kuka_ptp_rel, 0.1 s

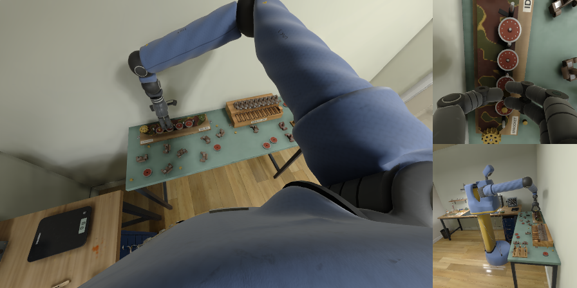R joints 97 9 -112 92 -69 5 -7, 742 99 876, 0 0 -100, -100 0 0, 2, tips 0 -15 158, 15 10 159, -15 10 159. Torso joints 729. Base. Head -16 57. Camera 125 -22 1531, 52 -15 -84, -27 -96 0

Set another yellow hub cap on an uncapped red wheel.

PTP_REL {A1 -0.32, A2 -0.02, A3 -0.18, A4 -0.21, A5 0.20, A6 -0.25, A7 -0.18}
GRIP(0.3)
